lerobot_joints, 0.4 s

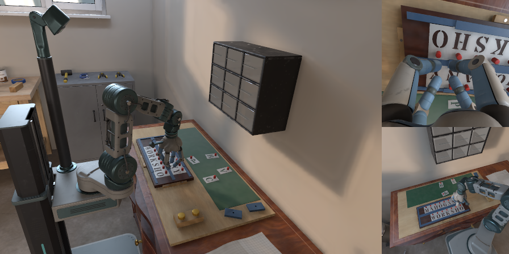R joints 55 -79 -1 126 -6 53 -25, 415 5 76, 0 6 -100, 60 80 5, 26, tips 0 -23 157, 22 0 157, 0 23 157, -23 0 157. Torso joints 510. Base. Camera 91 -989 775, 36 83 -43, 93 -37 4
{"j1.pos": 54.6, "j2.pos": -78.6, "j3.pos": -0.7, "j4.pos": 126.1, "j5.pos": -5.6, "j6.pos": 52.9, "j7.pos": -24.6, "grip.pos": 16, "thumb_x.pos": 0.0, "thumb_y.pos": -22.8, "thumb_z.pos": 157.2, "index_x.pos": 22.3, "index_y.pos": 0.0, "index_z.pos": 156.9, "middle_x.pos": 0.0, "middle_y.pos": 22.5, "middle_z.pos": 157.5, "ring_x.pos": -22.9, "ring_y.pos": 0.0, "ring_z.pos": 157.0, "t1.pos": 509.9, "forward.pos": 0.0, "left.pos": 0.0, "turn_left.pos": 0.0}

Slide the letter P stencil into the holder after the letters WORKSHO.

{"j1.pos": 52.7, "j2.pos": -78.9, "j3.pos": 13.2, "j4.pos": 108.7, "j5.pos": -4.5, "j6.pos": 56.6, "j7.pos": -62.7, "grip.pos": 17, "thumb_x.pos": 0.0, "thumb_y.pos": -22.8, "thumb_z.pos": 157.2, "index_x.pos": 23.3, "index_y.pos": 0.0, "index_z.pos": 157.0, "middle_x.pos": 0.0, "middle_y.pos": 22.7, "middle_z.pos": 157.5, "ring_x.pos": -22.3, "ring_y.pos": 0.0, "ring_z.pos": 157.1, "t1.pos": 511.5, "forward.pos": 0.0, "left.pos": 0.0, "turn_left.pos": 0.0}
